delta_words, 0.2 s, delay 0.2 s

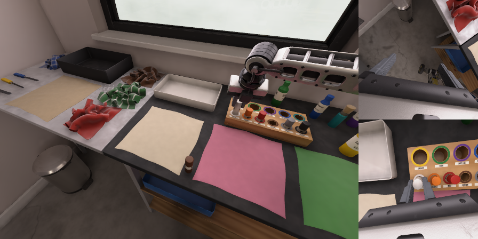R 224 349 434, 9 94 33, 96 0 -26, 23. L -472 231 110, -8 97 25, 95 0 30, 110. Base. Head -8 45. Camera 439, 0 71 71, 100 0 0

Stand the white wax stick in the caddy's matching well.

R down 22 tipaway 0 close 3 B500500500
